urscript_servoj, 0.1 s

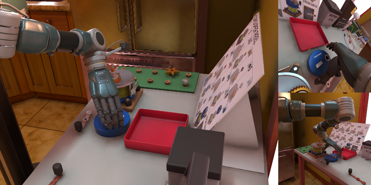R joints 97 51 -121 120 -126 93 -41, 469 -245 48, 0 0 -100, 44 -90 0, 96, tips 15 -24 116, 21 118 117, 4 117 118, -13 118 115, -28 115 94. Torso joints 713. Base. Camera 641 -951 554, -10 85 -52, 99 8 -6
servoj([1.6918, 0.8885, -2.1174, 2.0878, -2.1927, 1.6208, -0.7187])
rq_move(0)
set_thumb([0.015, -0.024, 0.116])
set_index([0.021, 0.118, 0.117])
set_middle([0.004, 0.117, 0.118])
set_ring([-0.013, 0.118, 0.115])
set_little([-0.028, 0.115, 0.094])
set_torso([0.713])
set_base([0.000, 0.000, 0.0000])

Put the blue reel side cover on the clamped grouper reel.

servoj([1.6839, 0.8873, -2.1201, 2.0843, -2.2000, 1.6158, -0.7156])
set_index([0.021, 0.117, 0.117])
set_middle([0.004, 0.117, 0.119])
set_base([0.000, 0.000, 0.0001])
